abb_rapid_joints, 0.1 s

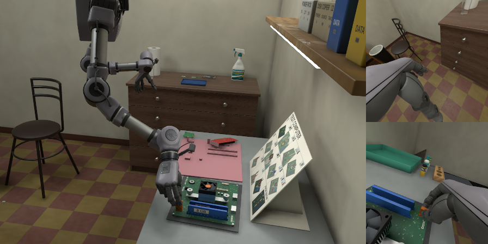R joints -10 33 67 -14 -60 130, 309 -676 53, 28 -18 -94, -36 -93 7, 3, tips 15 38 125, 21 56 125, 5 57 124, -12 43 56, -28 40 51. L joints -29 -2 123 -27 -100 139, 219 359 139, 39 3 -92, 69 -67 27, 96, tips 15 12 123, 26 -105 124, 5 -106 125, -16 -106 122, -40 -102 103. Torso joints 617. Base. Camera 193 -1576 713, 12 92 -38, 99 -11 4
T_ROB_R: MoveAbsJ [-10.0,33.5,66.7,-13.5,-59.9,129.6], vmax, fine, tool0;
T_ROB_R: g_MoveTo 2.8;
T_ROB_R: Set_thumb [14.8,38.5,124.5];
T_ROB_R: Set_index [21.2,55.9,124.5];
T_ROB_R: Set_middle [5.0,56.5,124.2];
T_ROB_R: Set_ring [-11.8,42.7,55.5];
T_ROB_R: Set_little [-27.7,39.9,50.8];
T_ROB_L: MoveAbsJ [-29.0,-1.8,123.2,-27.1,-99.6,139.5], vmax, fine, tool0;
T_ROB_L: g_MoveTo 96.0;
T_ROB_L: Set_thumb [15.0,12.0,123.1];
T_ROB_L: Set_index [25.9,-105.4,124.4];
T_ROB_L: Set_middle [5.0,-106.2,125.3];
T_ROB_L: Set_ring [-16.1,-106.4,121.7];
T_ROB_L: Set_little [-39.7,-102.0,103.2];
Set_torso [617.4];
Set_base [0.0,0.0,0.0];

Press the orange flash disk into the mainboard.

T_ROB_R: MoveAbsJ [-10.1,33.5,66.9,-13.5,-60.0,129.6], vmax, fine, tool0;
T_ROB_R: g_MoveTo 0.0;
T_ROB_R: Set_thumb [17.7,57.0,117.8];
T_ROB_R: Set_index [20.3,46.1,120.9];
T_ROB_R: Set_middle [5.0,47.9,120.5];
T_ROB_R: Set_ring [-11.5,41.9,56.1];
T_ROB_R: Set_little [-27.2,39.1,51.4];
Set_base [0.0,0.1,0.0];
